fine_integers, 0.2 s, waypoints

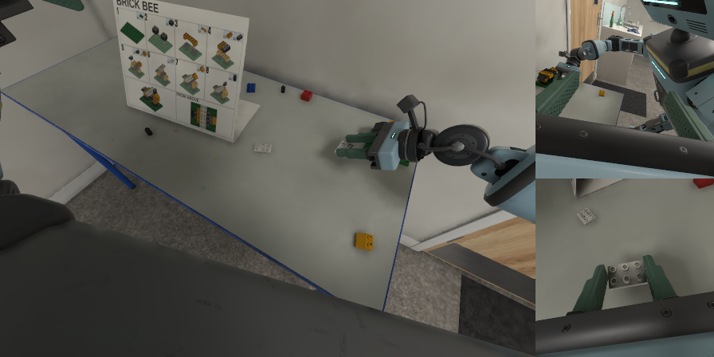R 589 -86 72, 30 77 -56, 93 -36 0, 47. L 377 323 370, -13 -99 -7, -99 13 0, 110. Base. Camera 210 18 450, 52 14 -84, 26 -97 0
58887,-8616,7178,-19622,-13545,-10457,4653,37695,32347,36987,11551,-13238,10817,11000,0,0,0

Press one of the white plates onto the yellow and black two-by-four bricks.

59077,-9145,7381,-19584,-13582,-10438,3656,37665,32314,37002,11550,-13241,10816,11000,-3,11,2
